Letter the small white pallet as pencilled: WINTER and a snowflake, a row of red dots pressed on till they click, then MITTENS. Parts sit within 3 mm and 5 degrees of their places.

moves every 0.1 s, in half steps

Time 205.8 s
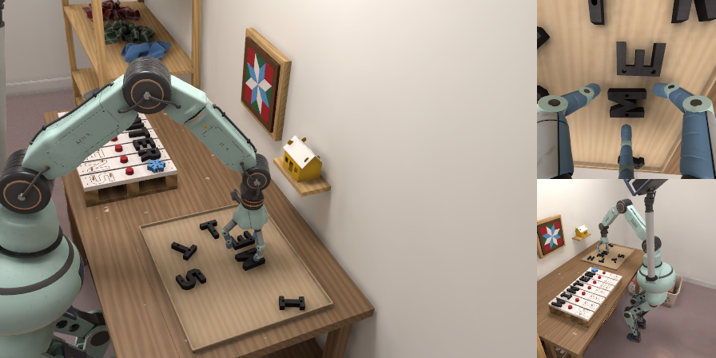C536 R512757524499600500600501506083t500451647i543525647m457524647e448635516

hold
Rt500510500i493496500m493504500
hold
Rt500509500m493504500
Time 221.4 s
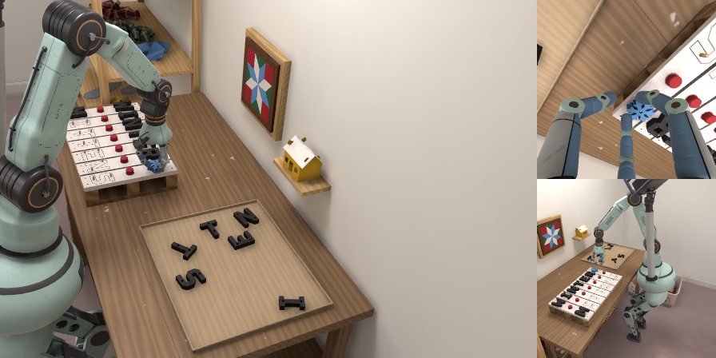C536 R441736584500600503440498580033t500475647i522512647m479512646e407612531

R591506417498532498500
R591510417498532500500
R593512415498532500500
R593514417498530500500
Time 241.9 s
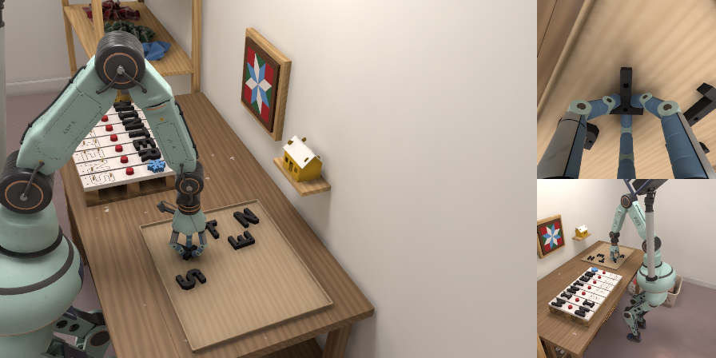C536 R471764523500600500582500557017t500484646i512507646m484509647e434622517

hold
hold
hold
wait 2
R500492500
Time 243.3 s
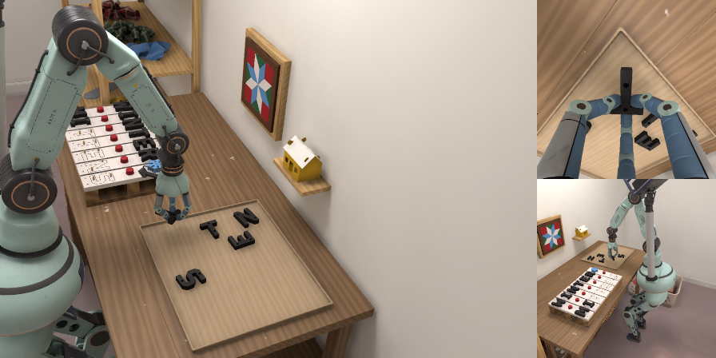C536 R456745542501600500574500567016t500484646i512507646m484509647e413611518

R424468590502480502500t500508497m512493494
R421468592502480502500i490496495
R423468592502478502500
R423472592502478502500
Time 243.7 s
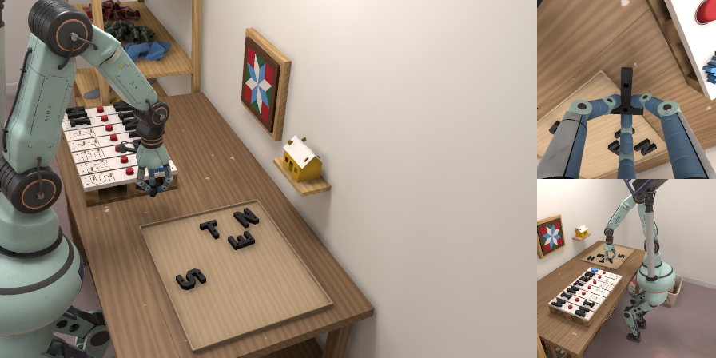C536 R439738562500600499563500578016t500484646i512507646m484509646e404608519

R423480594502478502500
R421486596502476502500
R420490598502476502500
R421496594502478502500
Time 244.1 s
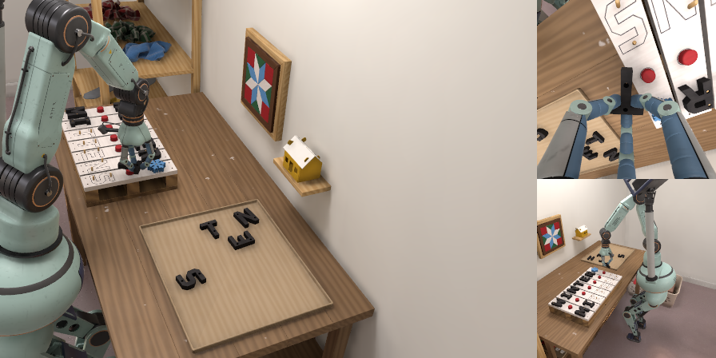C536 R422735583500600499548500588016t500484646i512507646m484509646e401608525

R419500593502476502500
R421502596502476500500
R420502598502478500500
R420502600502478502500
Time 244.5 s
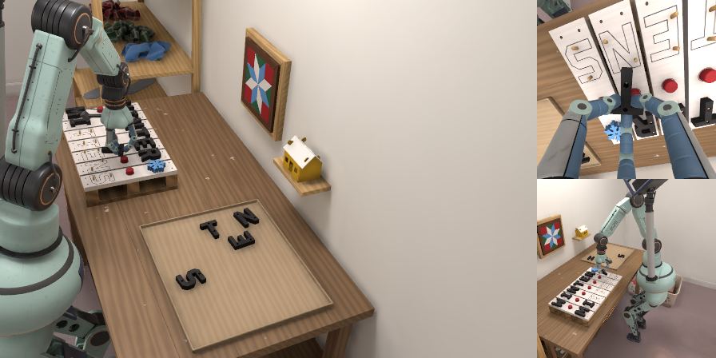C536 R404735603501600500532500595016t500484646i512507646m484509646e398612538

R420502598500478502500
R418502597502478502500
R419502595502480502500
R421502594502482502500t500507496i490497495
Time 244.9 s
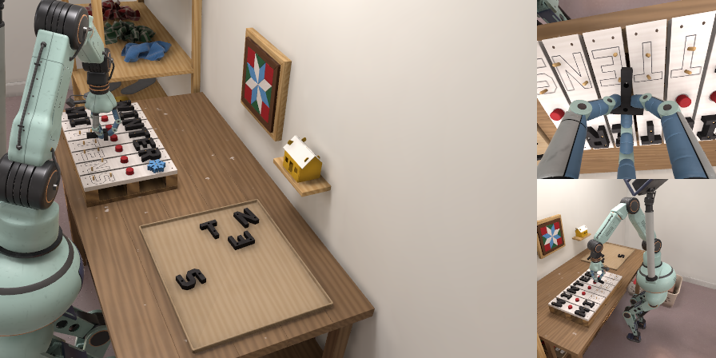C536 R386735625500600499517501599016t500484646i512507646m484509646e392619553

R421506596502482500500
R431512586502486500500i492498496m511494494
R442520570502488502500i491497496m512493494
R459524549502492502500
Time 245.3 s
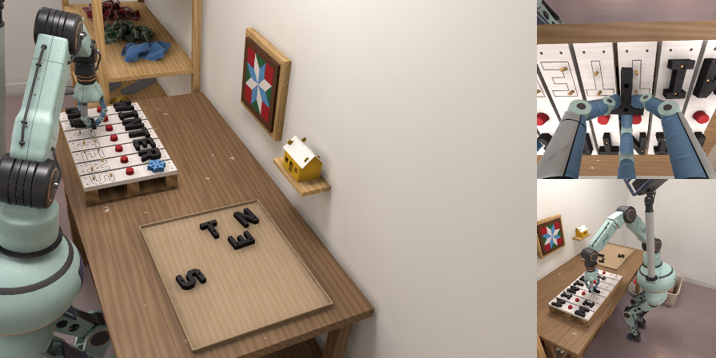C536 R372738642500600499507501600016t500484646i512507646m484509646e385630567

R478524526502496500500
R494518509t500506498i492498497m510494495
Rt501504498i494499497m508495495
Rm509495495
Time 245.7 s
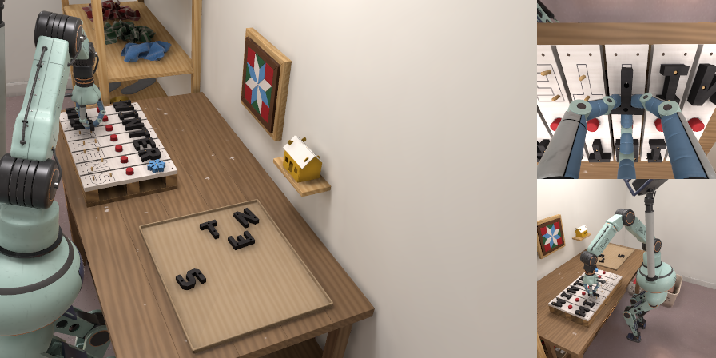C536 R371741644500600500506500600017t500484646i512507646m484510646e383633570

R500500500
hold
R500502502500498500500
R498506502500494498500
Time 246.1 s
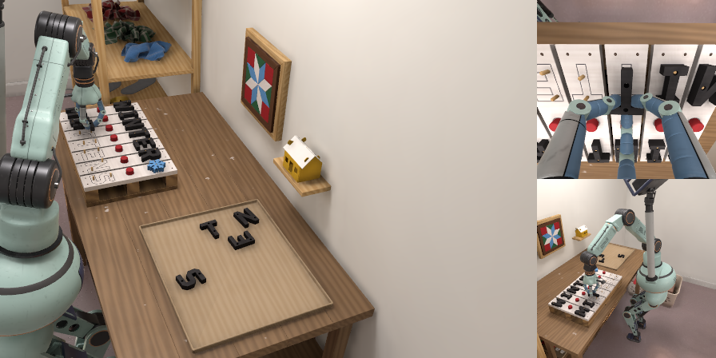C536 R370742644500600500505500600017t500484646i512507646m484510646e383633570

R498510502500492498500
R500510502
R500508500
R500510500
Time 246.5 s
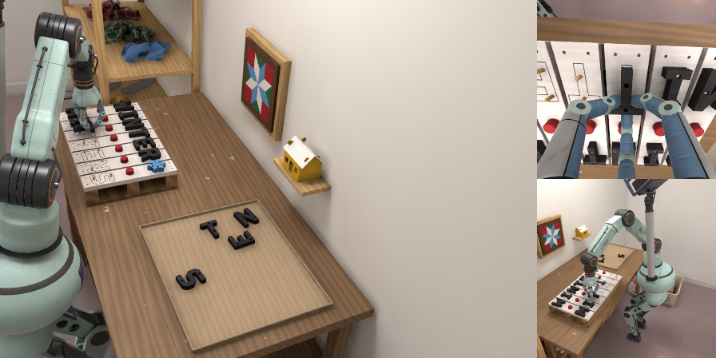C536 R370744644501600500502500600017t500484646i512507646m484510646e383634571

R500510500
R500510500
R500510500
R500510500
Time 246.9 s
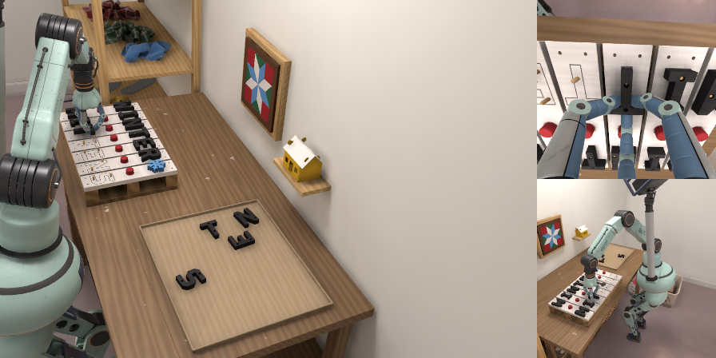C536 R370746644501600500502500600017t500484646i512507646m484510646e383635572

R500508500
hold
hold
Rt501504499i495499498m507496497
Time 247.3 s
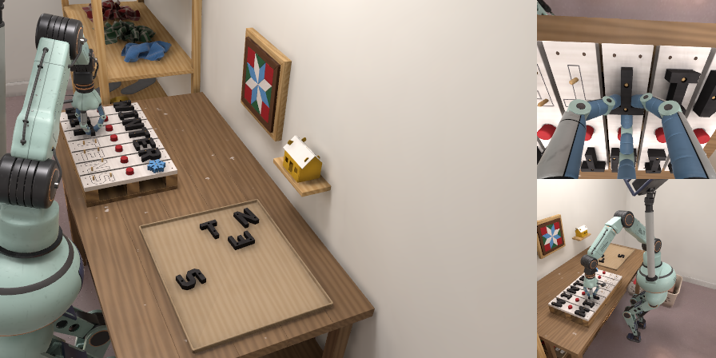C536 R370747644501600500502500600017t500484646i512507646m484510646e383636572

Rt500501500i498500500m503498499
Rt500499500i501500500m499500500
Rt500497500i503502500m497501500
Rt500495500i504503500m496502500
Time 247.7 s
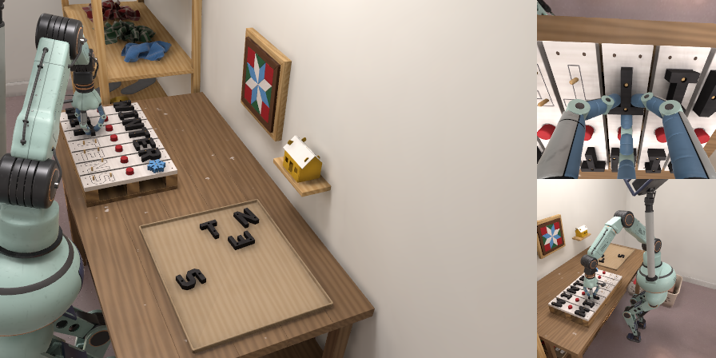C536 R370747644501600500502500600021t500482646i514508646m482510646e382635572

Rt500493500i508505500m494503500
Rm497502500
hold
hold
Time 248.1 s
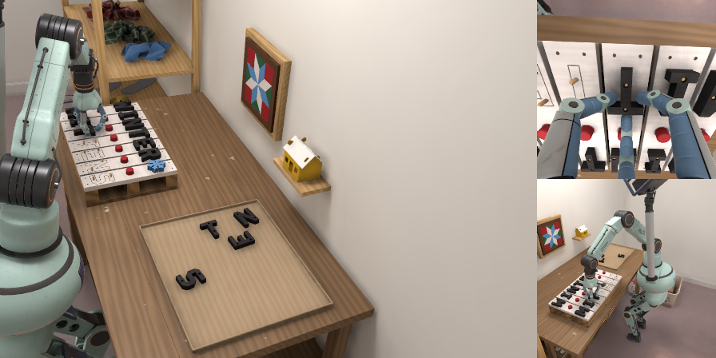C536 R370747644501600500502500600034t500475646i522513646m478513646e382636572

hold
R500498500
R500488500
R500476500
R507464495500498500500
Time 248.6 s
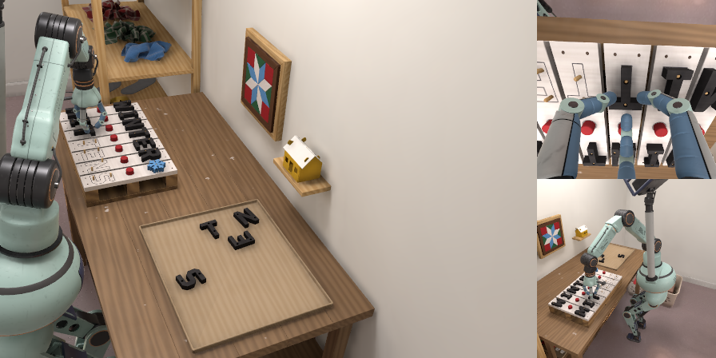C536 R370743644501600500501500600034t500475646i522513646m478513646e383634571

R517456487500494500500
R540458467500486500500
R564472446500478500500
R584484430500472500500
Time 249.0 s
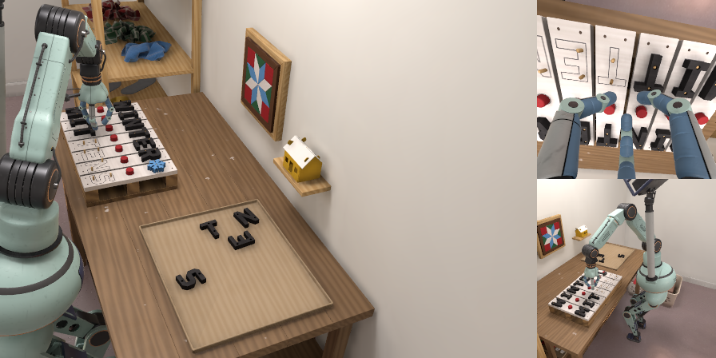C536 R381735635501600501488499599034t500475646i522513646m478513646e387626563

R591492425500470500500
R596498422498466500500
R598500421498460500500
R596500422498460498500
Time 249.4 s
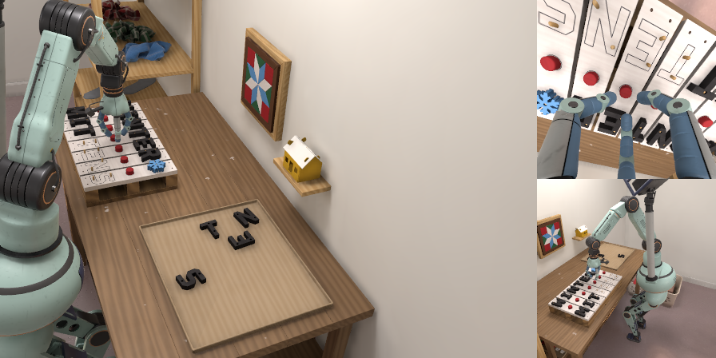C536 R402735618500600501462499592034t500475646i522513646m478513646e397619550

R597500420498458498500
R598502421498456500500
R598502423500456500500
R596500422498456498500
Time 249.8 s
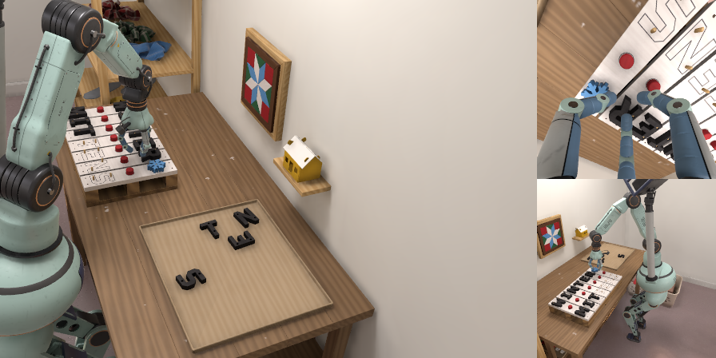C536 R424735600500600501434499575034t500475646i522513646m478513646e403614539

R598500421498454498500
R596504424498454500500
R596508424498456500500
R598514423498456498500
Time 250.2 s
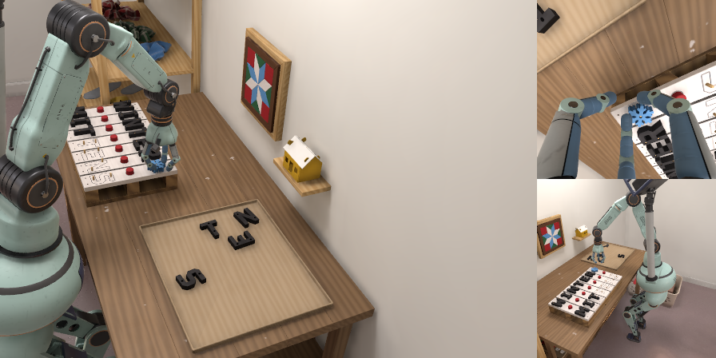C536 R445736583499600501412499548034t500475646i522513646m478513646e409613531

R598522423500456498500
R595534426500458498500
R593542428498462498500
R593546428498464498500
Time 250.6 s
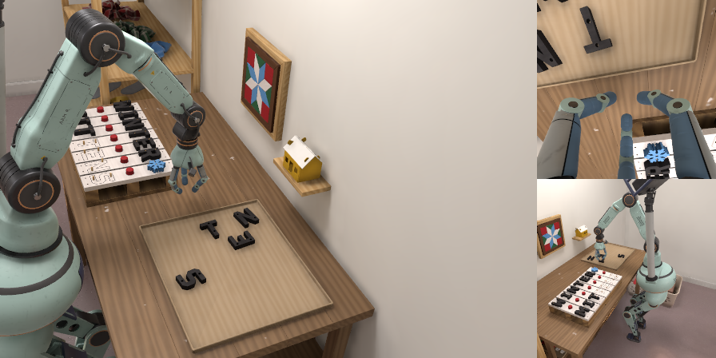C536 R466744566499600501402499519034t500475646i522513646m478513646e418616529

R591548429498466498500
R578548439498472498500
R561546454498480498500
R539540471498486498500
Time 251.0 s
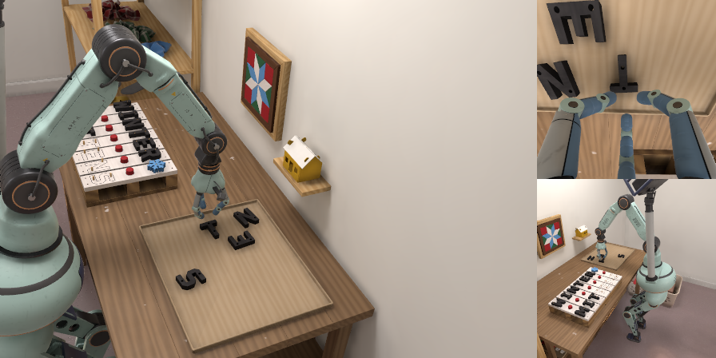C536 R481754553499600500400499500034t500475646i522513646m478513646e431623528

R519528486
R508514493500498498500
hold
hold
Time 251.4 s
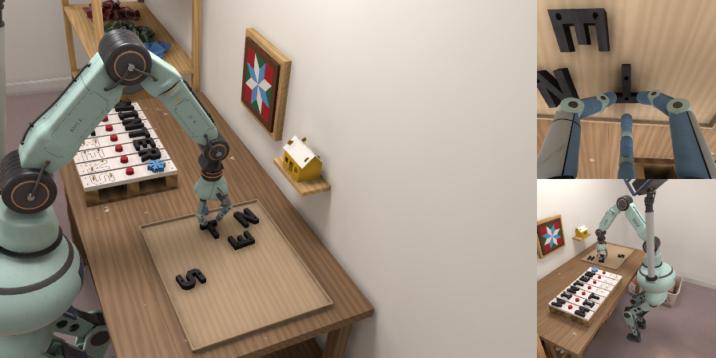C536 R483756552500600500400500498034t500475646i522513646m478513646e434625528

R500500502
hold
hold
R500514500500498500500
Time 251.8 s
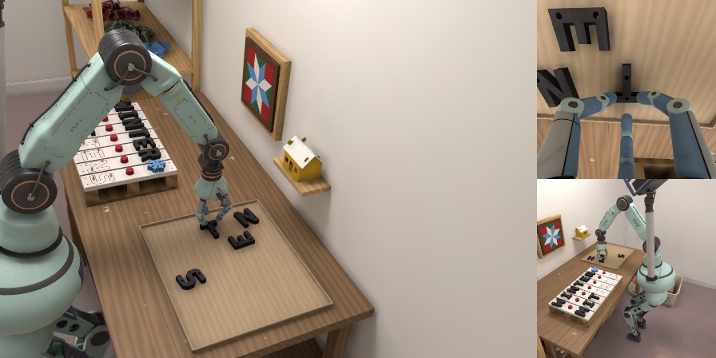C536 R483757552500600500400500498034t500475646i522513646m478513646e434625528

R500526502
R500530502
R500526500
R500520498
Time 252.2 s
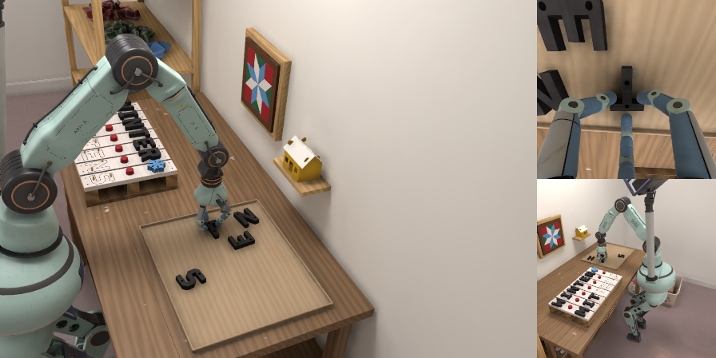C536 R483763552500600500400500497034t500475646i522513646m478513646e437629530

R500514500
hold
R500502500
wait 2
Rt500504500i496498500m504498500
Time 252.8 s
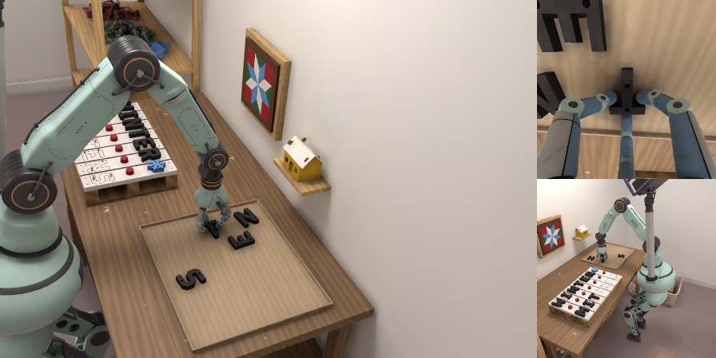C536 R483764552500600500400500497034t500475646i522513646m478513646e438630530

hold
Rm504498500
Rt500504500i496498500m504497500
Ri496498500m504497500
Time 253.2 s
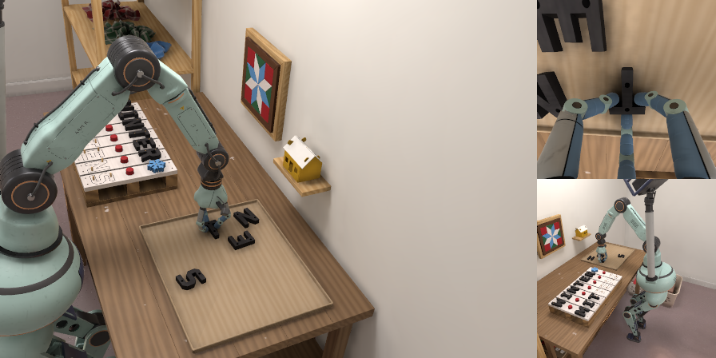C536 R483764552500600500400500497025t500480646i518511646m483510646e438630530

Rt500504500i496498500m504497500
Rt500502500i496497500m499500500
Ri497498498m504498498
Rt500504497i494497496m509495495
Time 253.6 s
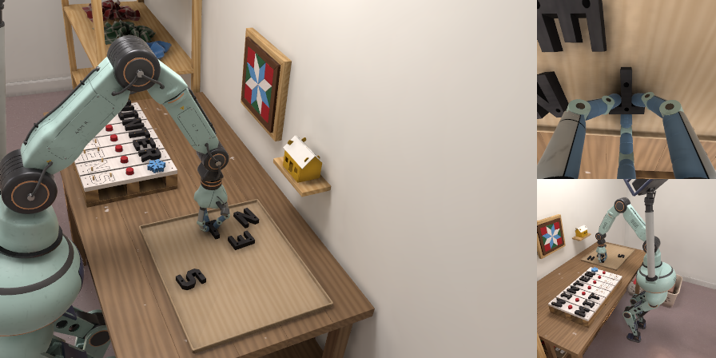C536 R483764552500600500400500497020t500482646i515508647m483509647e438630530

Rt500507497i491495495m512493494
hold
Ri491497496
hold
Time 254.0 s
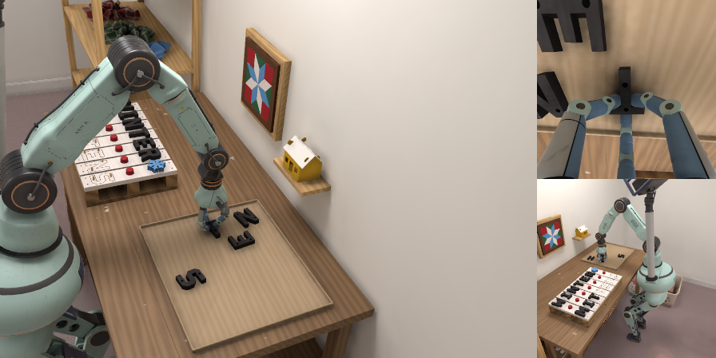C536 R483764552500600500400500497017t500484646i514506645m485508646e438630530

hold
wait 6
R500498500
R500488500
R498476502i492498497
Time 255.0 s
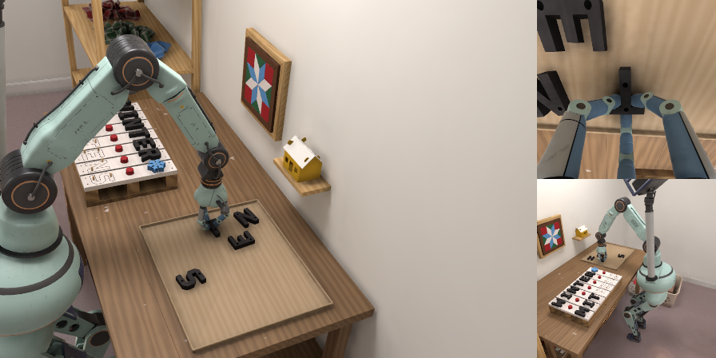C536 R483762552500600500400500497017t500484646i514507645m485508646e437629530

R491458506500504500500
R481444514500510500500
R457436532498520502500
R433440547498528502500
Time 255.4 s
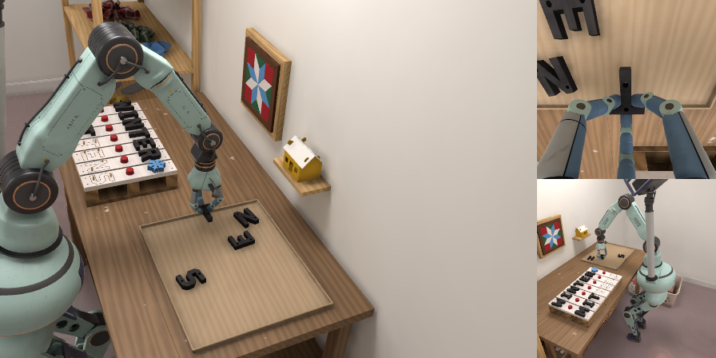C536 R476750558500600500400500509017t500484646i514507645m485508646e429622528

R418446558500534500500
R411452565502538500500
R406456566500542502500
R406462566500546502500
